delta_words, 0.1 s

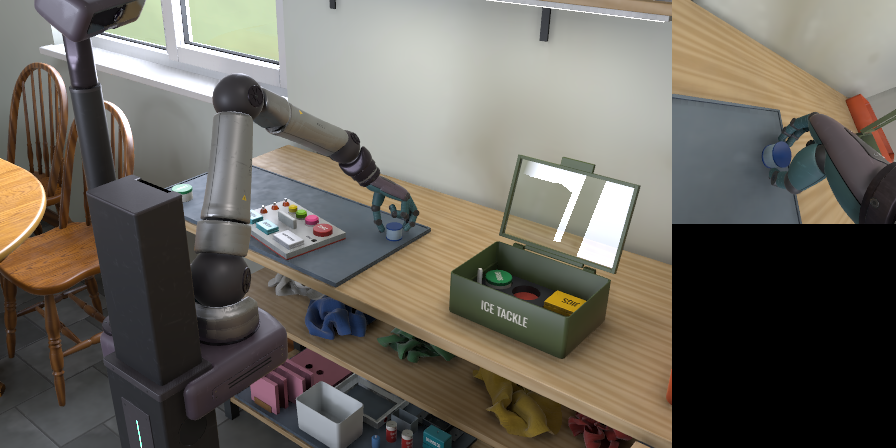R 118 840 1673, 3 98 -17, 99 -1 15, 43, tips 15 18 124, 23 77 125, 6 77 125, -10 40 66, -21 39 59. Base. Camera 879, -1 44 90, 100 2 0

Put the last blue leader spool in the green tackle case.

R down 4 close 7t500502500i500494500m500495500r501500500l500500500 B500500500
